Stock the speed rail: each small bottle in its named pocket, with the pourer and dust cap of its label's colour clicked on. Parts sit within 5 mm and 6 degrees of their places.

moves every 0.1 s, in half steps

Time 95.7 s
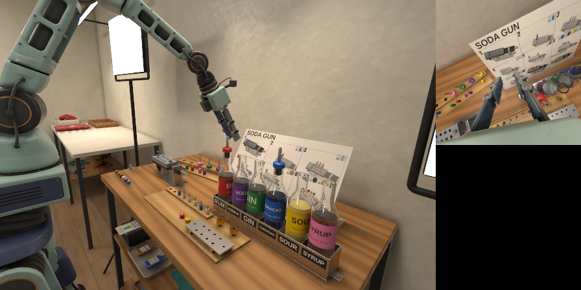C514 R516540450543587524549500413033e415434409

R480546600502486500500
R485548597500488500500
R494552590500490500500e524534556
R499556585502492498500
R503562582502492498500
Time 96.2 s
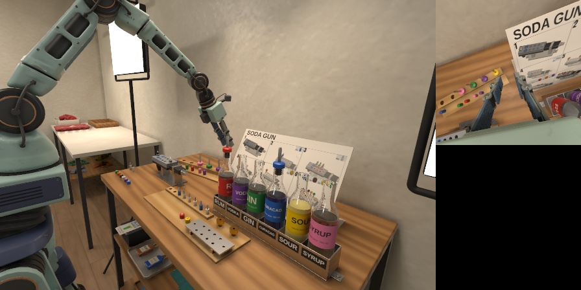C514 R512555479540587530560500420033e422442423

R508564576500494500500
R514570579500494500500
R518572578
R516564563502498498500
R513548547
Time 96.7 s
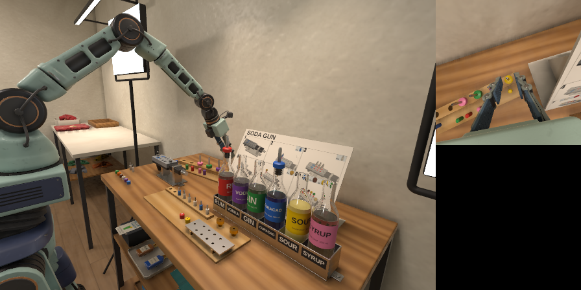C514 R516573499538587531563500422033e430459438

R509524522
R503506507
hold
hold
R500518498
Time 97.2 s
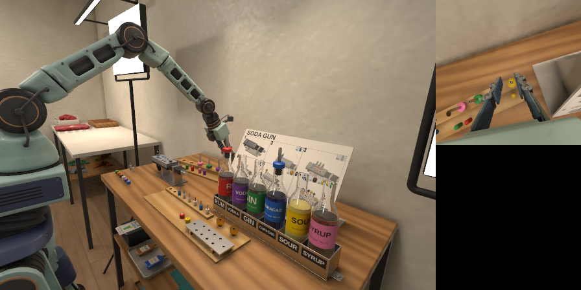C514 R517576502539586532563500422033e432462440

R501536496
R500546498
R500544498
R502540500
R500532500
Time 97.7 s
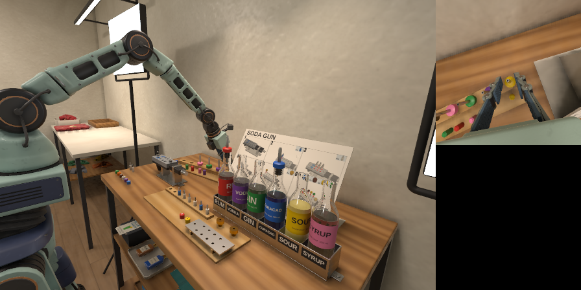C514 R517587501539587532563500422033e436468442

R500516500
hold
hold
R500500500500500500466
hold
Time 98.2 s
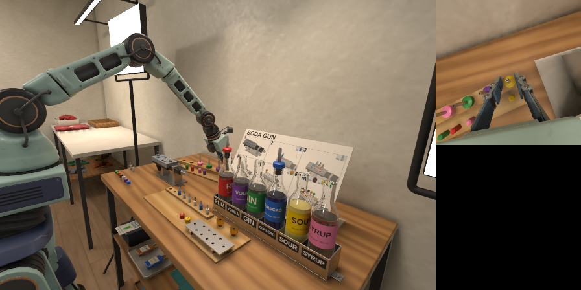C514 R517589501539586532563500422031e436469442

hold
hold
hold
hold
hold
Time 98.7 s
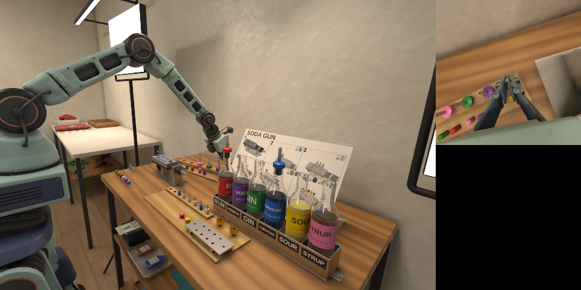C514 R517589501539586532563500422007e436469442

hold
hold
hold
R500478500
R498454498
R494436489500498502500
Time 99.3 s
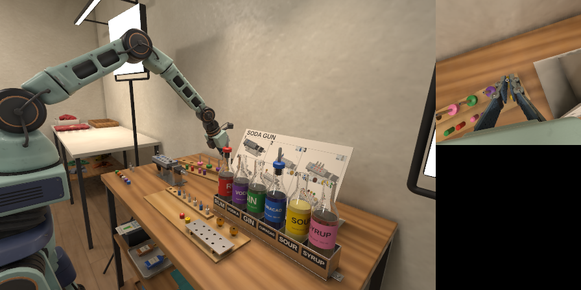C514 R517583501539586532563500423007e435466441

R488430476
R479426454500498500500
R472424433
R474428419
R481434416500504502500
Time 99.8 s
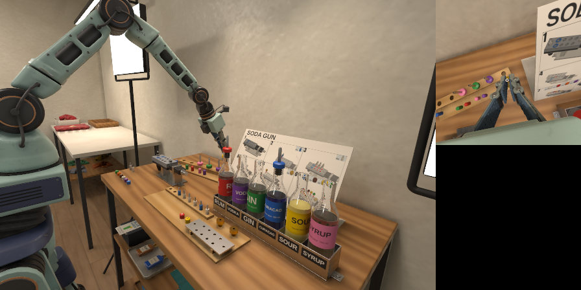C514 R511563485539586533564500423007e427448427

R491438414498506502500
R502438409498508502500
R516444409500508502500
R530448412500510500500
R540452413500512500500
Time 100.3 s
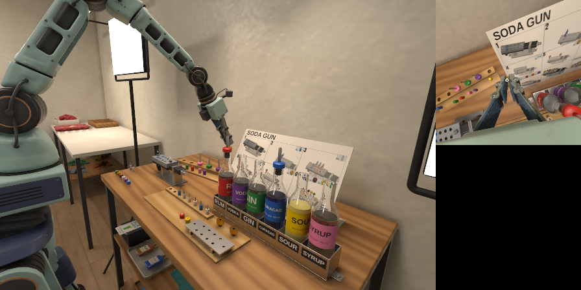C514 R513549464541586530558500419007e420437412

R548452410498514500500
R554456413498512500500
R558460416500512500500
R562462415500512500500
R562466417500512500500
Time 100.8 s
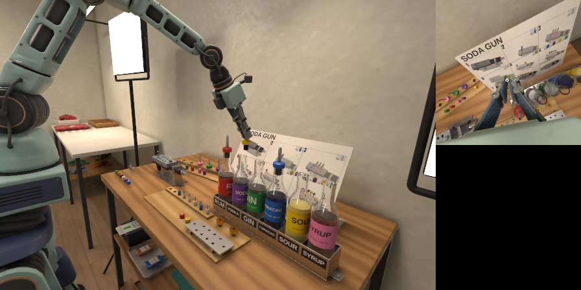C514 R528537440543587525549500413007e421435404

R562468415500512500500e523510485
R560470412500512500500
R557474410500512500500
R553480405500512498500
R548490402498512498500
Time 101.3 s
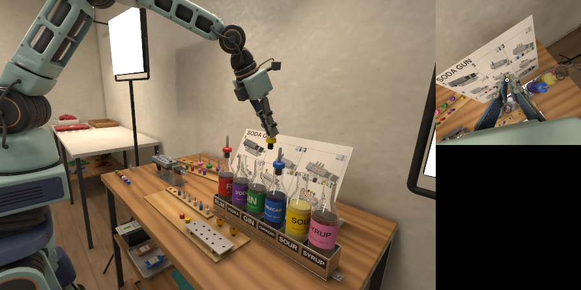C514 R543529415546587520539501408007e429439398

R544496402498512498500
R536502402500510500500
R529506407500510500500
R522510412500510498500
R517514420498510498500
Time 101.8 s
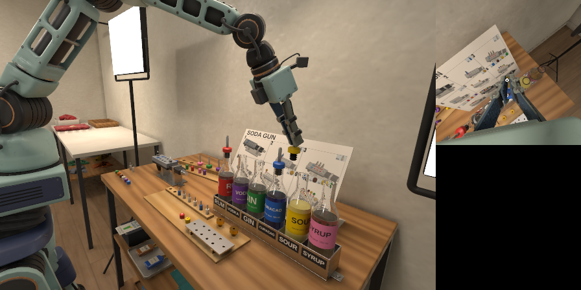C514 R553531387548587515529500404007e435443390

R512514433498508500500
R510512449500506500500
R505508466
R503502482
R501500494
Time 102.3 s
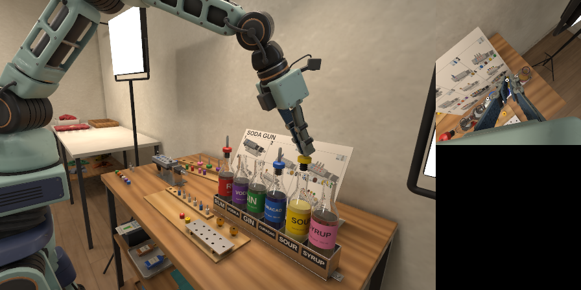C514 R555533377548586513525500403007e438446385

hold
hold
hold
R500508500
R502514500
R502520500
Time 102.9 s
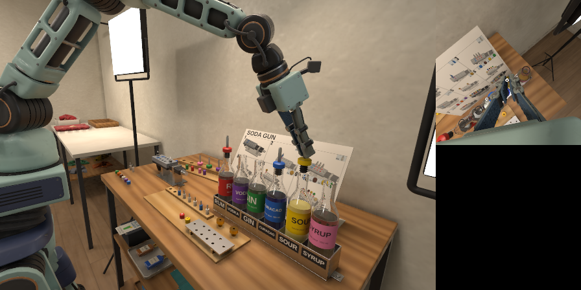C514 R555534377548587513525500403007e439446385

R500520500
R500526500
R500528500
R500520500
R500506500
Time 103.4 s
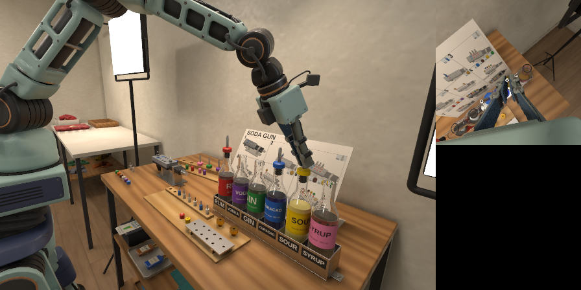C514 R555541377548587513525500403007e440448384

hold
hold
R500516500499500504500
R500530500499500506500
R498538500499500506500
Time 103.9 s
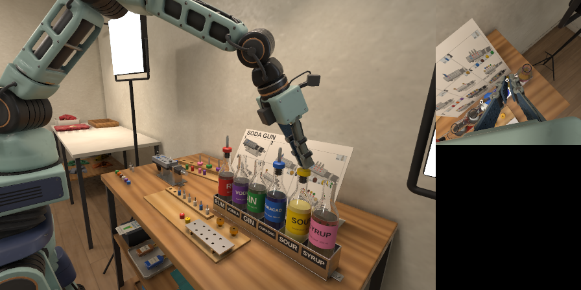C514 R555541377548587513525500403007e441448384

R498544500499500508500
R500546500
R500542500
R498524500499500504500
R498506500500500500500
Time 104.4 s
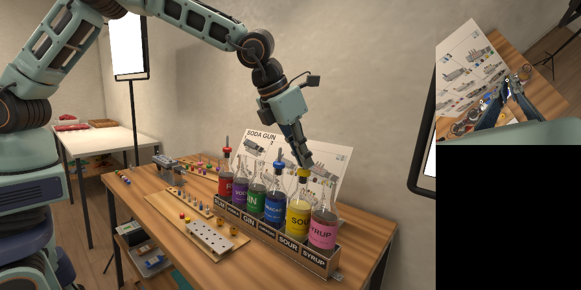C514 R555541377548587512525500403007e441448384

R500496500
R500490500
R500488500
hold
R500492500500500498500
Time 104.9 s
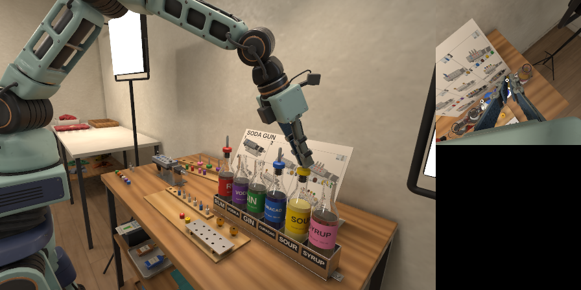C514 R555540377548587512525500403007e440448385

hold
hold
hold
R500500500
R500506500500500498526
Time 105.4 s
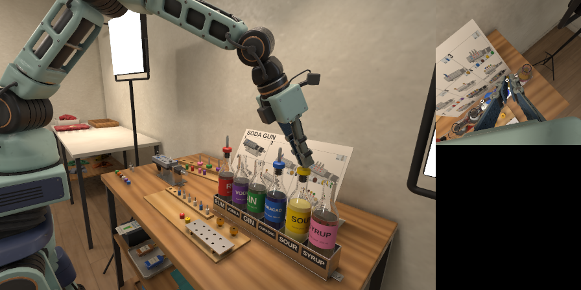C514 R555540377548587512525500403007e440448384

R500506500
hold
hold
hold
R498502500
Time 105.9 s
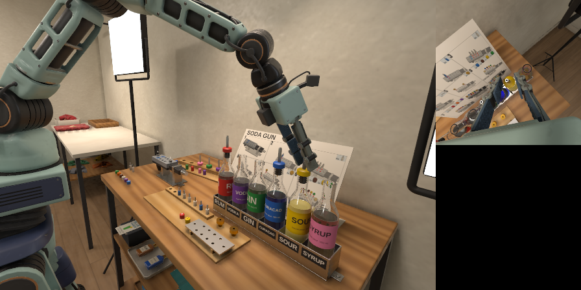C514 R555541377549586513525500403033e440448384

hold
hold
hold
R496476499500502502500
R488450502
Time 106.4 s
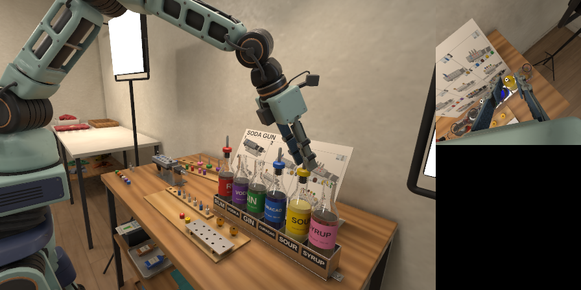C514 R555539377548587512525500403033e440447385

R474436512500502500500
R460442524
R452456551500496500500
R447470579500492500500
R448486597500490500500
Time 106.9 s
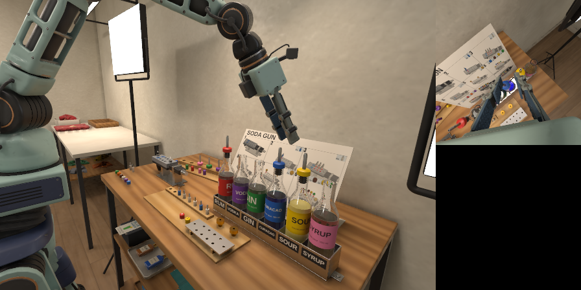C514 R544526388549586513526500404033e427437389

R449500603500488502500
R454512600500488502500
R456518600500486502500
R458522601500486500500
R458526603502486500500
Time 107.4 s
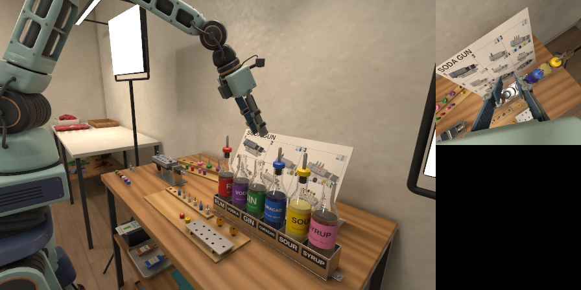C514 R531528415547587518538499407033e418432396

R460528601502486500500
R460532599500486502500
R462534599500486502500
R464538602500486500500
R466540600500486500500
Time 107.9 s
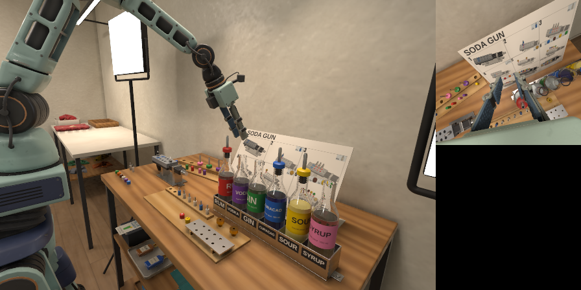C514 R522536440544587524548500412033e417433404

R467542596500486500500
R471546597502486500500
R473548597502488500500
R475550597500488500500
R475550595500488500500
